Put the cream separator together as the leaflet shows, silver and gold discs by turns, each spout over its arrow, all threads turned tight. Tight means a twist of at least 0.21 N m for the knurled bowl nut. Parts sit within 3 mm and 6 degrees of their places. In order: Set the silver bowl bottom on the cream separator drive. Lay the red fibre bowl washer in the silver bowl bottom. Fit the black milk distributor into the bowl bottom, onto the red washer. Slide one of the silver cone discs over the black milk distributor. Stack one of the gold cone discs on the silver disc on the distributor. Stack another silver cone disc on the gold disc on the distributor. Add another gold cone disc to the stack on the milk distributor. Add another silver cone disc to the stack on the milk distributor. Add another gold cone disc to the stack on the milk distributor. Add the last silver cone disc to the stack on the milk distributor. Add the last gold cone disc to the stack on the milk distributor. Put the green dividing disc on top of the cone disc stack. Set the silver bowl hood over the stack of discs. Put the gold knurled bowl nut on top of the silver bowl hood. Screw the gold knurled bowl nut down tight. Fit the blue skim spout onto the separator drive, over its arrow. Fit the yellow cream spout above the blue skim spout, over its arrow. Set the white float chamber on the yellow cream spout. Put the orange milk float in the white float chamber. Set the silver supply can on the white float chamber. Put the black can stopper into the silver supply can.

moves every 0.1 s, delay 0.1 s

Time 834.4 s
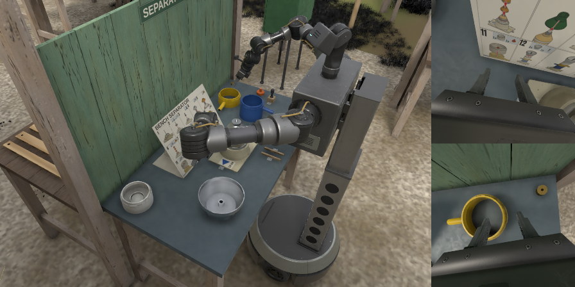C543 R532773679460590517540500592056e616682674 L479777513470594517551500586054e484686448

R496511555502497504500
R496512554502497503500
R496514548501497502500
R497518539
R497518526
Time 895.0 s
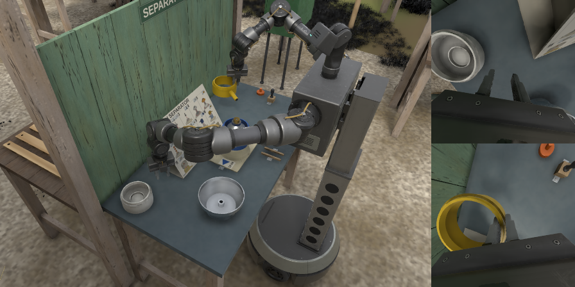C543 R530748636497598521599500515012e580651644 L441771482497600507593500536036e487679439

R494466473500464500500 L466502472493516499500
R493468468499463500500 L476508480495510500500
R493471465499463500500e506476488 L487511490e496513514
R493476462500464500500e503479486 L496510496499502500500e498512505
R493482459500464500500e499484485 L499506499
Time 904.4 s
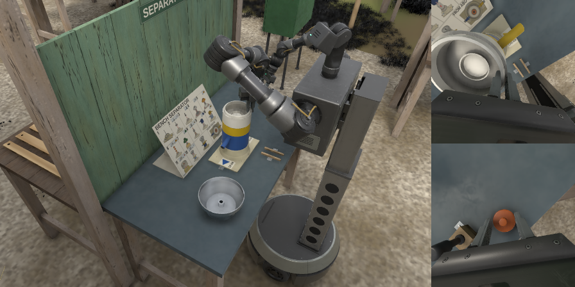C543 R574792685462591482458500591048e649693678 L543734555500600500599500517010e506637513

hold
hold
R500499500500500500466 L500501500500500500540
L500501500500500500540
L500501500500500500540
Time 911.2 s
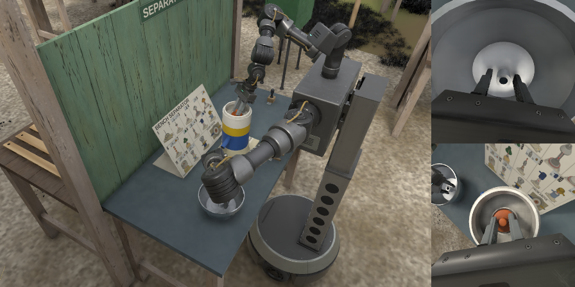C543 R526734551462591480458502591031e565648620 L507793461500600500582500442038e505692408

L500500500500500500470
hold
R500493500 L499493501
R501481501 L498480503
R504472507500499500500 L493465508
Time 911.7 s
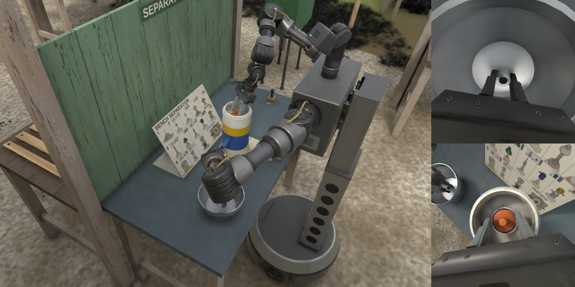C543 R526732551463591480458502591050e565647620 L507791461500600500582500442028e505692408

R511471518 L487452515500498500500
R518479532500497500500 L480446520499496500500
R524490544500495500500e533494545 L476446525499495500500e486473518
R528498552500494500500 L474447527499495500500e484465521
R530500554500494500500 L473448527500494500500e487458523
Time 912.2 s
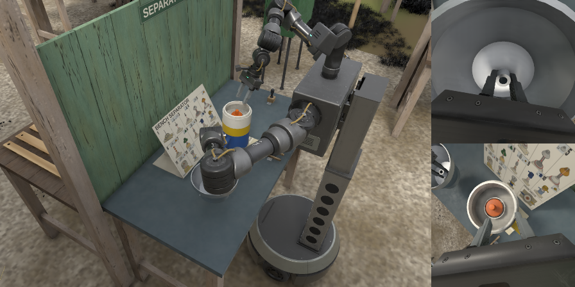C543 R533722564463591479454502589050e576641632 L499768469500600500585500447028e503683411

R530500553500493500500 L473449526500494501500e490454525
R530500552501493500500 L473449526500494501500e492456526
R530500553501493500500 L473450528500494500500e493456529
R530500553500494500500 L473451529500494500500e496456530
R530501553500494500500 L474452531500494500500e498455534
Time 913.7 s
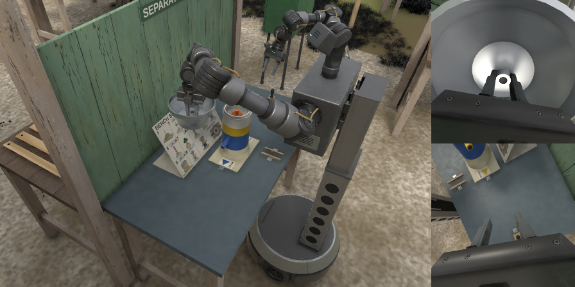C543 R576733640471590468427501568050e655668675 L477715525500600499597500475028e497634465

R522541538501493500500 L546499540501494500500e504495530
R521545535501493500500 L552499533501494500500
R519547533501494501500 L556499528500495500500
R517546530501495501500 L558499524500495500500
R514542525501497500500 L559500522500495499500
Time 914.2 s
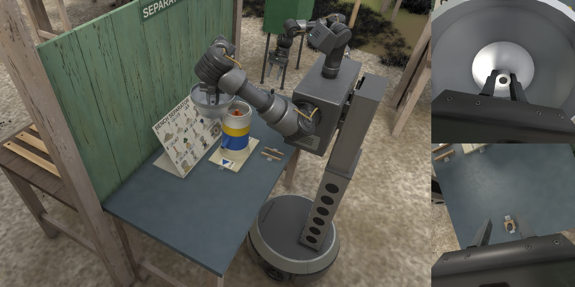C543 R586754658475590465420500560050e664679675 L501716542499600499599501484028e499631480

R510534517501498500500 L556501519500495499500
R505524509 L551503516e510495528
R502514503 L539505512500498500500e509496524
L526506508e506499517
L513505504e502502509
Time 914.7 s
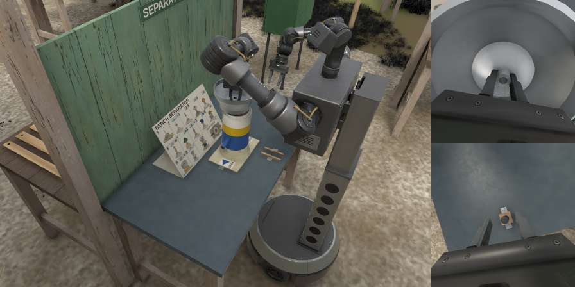C543 R590767664475591465418500558050e664684676 L525717551499600499600501491028e504629494

L505503501e500502503
hold
hold
L500498500
hold
R500500500
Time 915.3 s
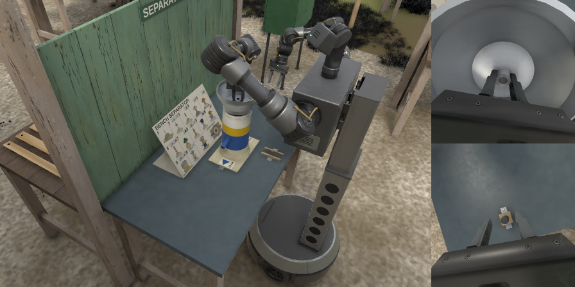C543 R589767664475591466418500558050e664684675 L527719551500600499600500491028e504630497

hold
hold
R500510500 L500505499
R500521500 L499511499
R501530500 L499513500
R500530500 L499511500
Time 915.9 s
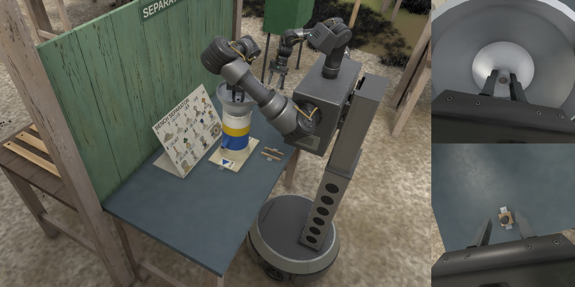C543 R589771664475591466418500558050e663685676 L527721551499600499600501491028e504631497

R501523499 L500508500
R501514500500500500500 L501506499
R500506500 L501503499501500500500
hold
hold
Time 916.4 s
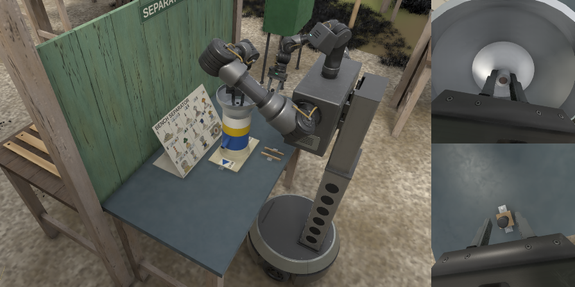C543 R590781664476591465418500558050e661688676 L527725551500600500600500491028e502634499

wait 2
R500499499500500500460 L500501500500500500521
R500499499500500500460
R500500500500500500460
R500500500500500500460 L500500500
R500500500500500500468
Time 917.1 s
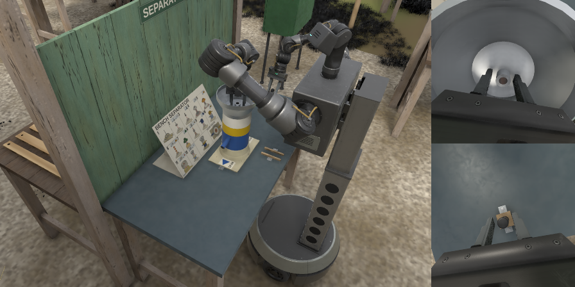C543 R589781664476591465418500558032e661688676 L527725551500600500600500491049e502634499

Re499497500
hold
hold
R500494500 L500493500
R500484500 L500480500
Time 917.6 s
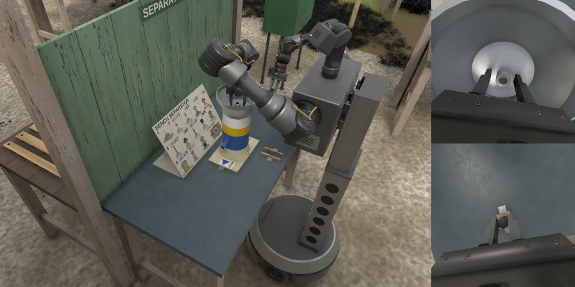C543 R589781664476591465418500558020e660688676 L527725551500600500600500491049e502634499

R500473499 L496465496
R499466497 L489455489e513473472
R497459493500501500500 L479456480
R493450487500503500500 L467464471
R490445483500505500500 L459475465e504488454
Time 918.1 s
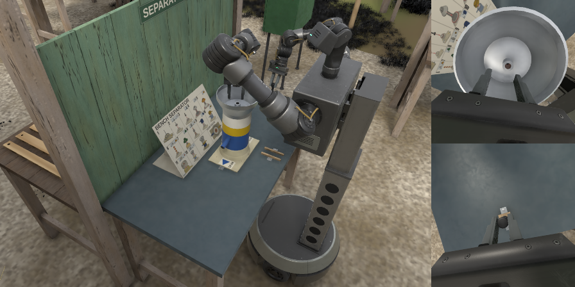C543 R589768663475591466419500558020e664684676 L523709548500600500600500491049e506625489

R488443480500506500500 L454484461e506490454
R488444478499507499500 L456493462e502496460
R488444478499508499500 L460502464e495505467
R487444478499508500500 L463514468e489513473
R486445478500508500500 L463528469e485520476
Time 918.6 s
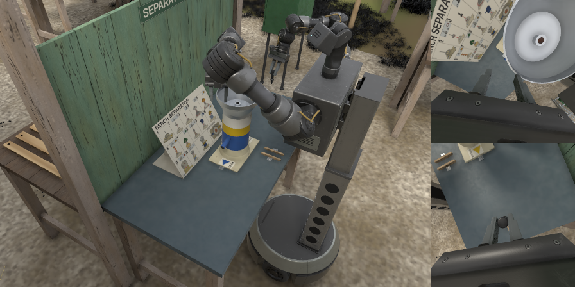C543 R584741654472591469425500567020e665676675 L503702531500600500600500491049e506622468

R486445476500508500500 L465539470e482526479
R485445475500509500500e486469497 L467545472e481529481
R485446474499509500500e483466494 L472545476
R484447472499508500500e483460492 L477542480e482531487
R483451470500508500500e481460490 L483533485
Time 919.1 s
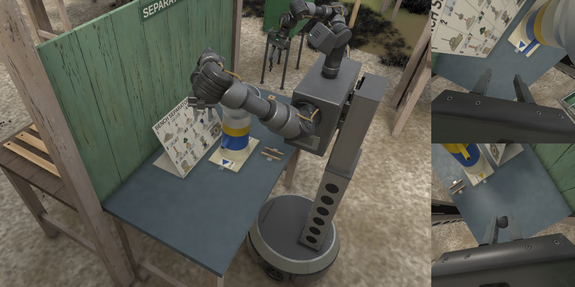C543 R577713642467591473436500577020e659663673 L486720517500600500600500491049e498634458

R482453467500508500500e478460488 L489524490
R480456464500509500500e475462486 L494513494
R479461461499508500500e472463484
R477467458499508500500
R475475456499508500500
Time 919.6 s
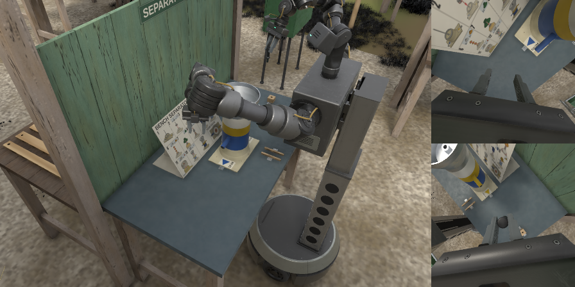C543 R568691626464591478448500585020e648643667 L481731512500600500600500491049e494642455

R474484454500508500500
R473492452500508501500 L499500500
R472497450500508501500e457474473
R471499448499508501500e455474468 L500500500
R471499447499508500500
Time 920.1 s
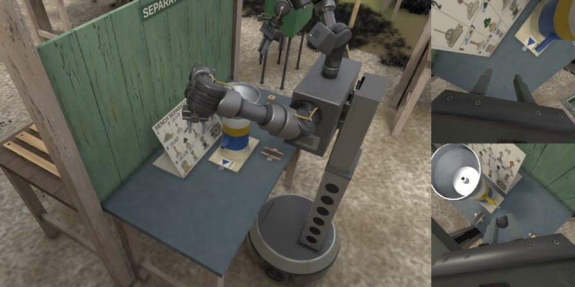C543 R555684603461591483460500592020e628629656 L481730512500600500600500491049e494642455

R471499446499509500500
R471500446500509500500
R470500447500509501500
R471500446500508501500e460484447
R471500446500507501500e464487445
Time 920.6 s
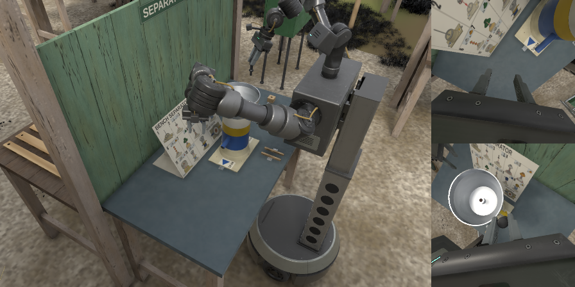C543 R540684577460591489474500597020e604618636 L481731512500600500600500491049e494642455

R473501450500506500500e468491448
R475503455500504500500
R481506466
R488508478500501501500
R495506490
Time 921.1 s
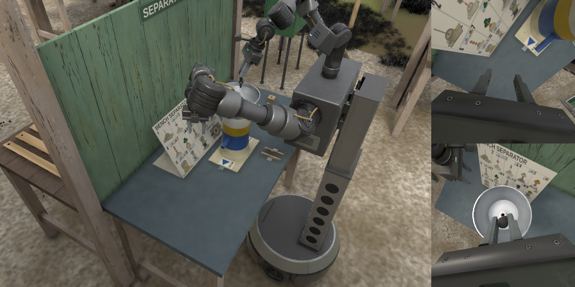C543 R527685554459591493482500598020e589614612 L481731512500600500600500491049e494642455

hold
hold
hold
R500500500
hold
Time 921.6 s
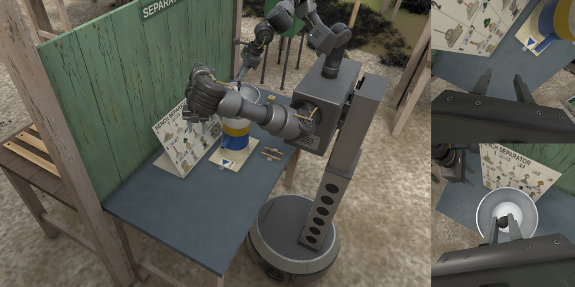C543 R526687551458591493483500599020e587615609 L481730512500600500600500491049e494642455

hold
hold
R501513500499500500500
R500527500
R500537500
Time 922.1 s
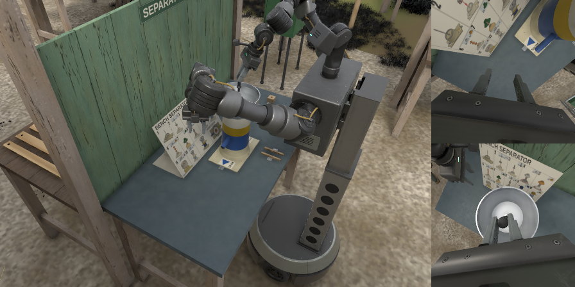C543 R526689551458591492483500599020e586616609 L481730512500600500600500491049e494642455

R499537500
R500529500
R501520500
R501512500
R501511500
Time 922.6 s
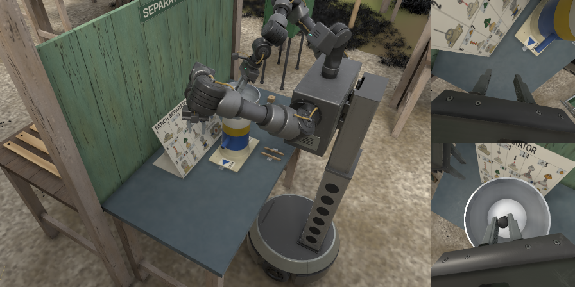C543 R526704551458591492483501599020e579623611 L481731512500600500600500491049e494642455

R500510500e497502498
R500510500
R500510500
R500510500
R500510500
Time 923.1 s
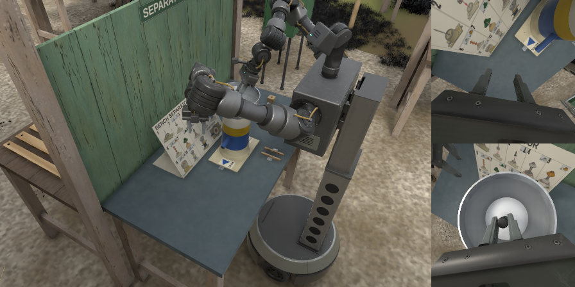C543 R526709551458590492483500599020e576625610 L481731512500600500600500491049e494642455

R500512500
R499514499
R498513499
hold
hold
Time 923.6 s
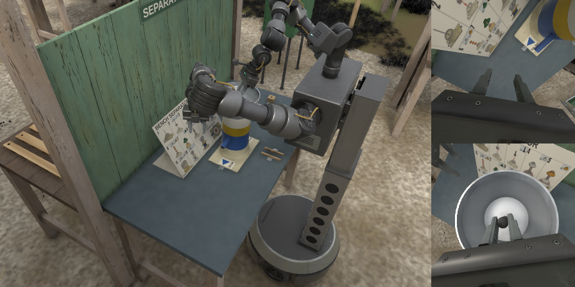C543 R526710551457590493483500599020e575626610 L482730512500600500600500491049e494642455

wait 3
R500507500
R500502500
R501500500
R501499500
R501498500
